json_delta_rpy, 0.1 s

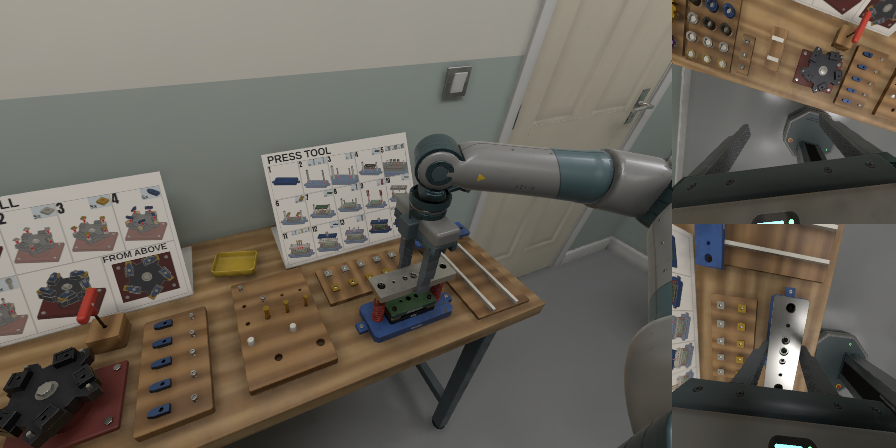R 480 -357 945, 0 -1 -100, -100 3 0, 56. L 391 401 1126, 0 0 -100, 41 -91 0, 128. Base. Camera 135 -35 1421, 73 -31 -61, -39 -92 0

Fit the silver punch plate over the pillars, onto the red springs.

{"right": {"position": {"x": -0.2, "y": 0.1, "z": -2.5}, "grip": 0.36}}
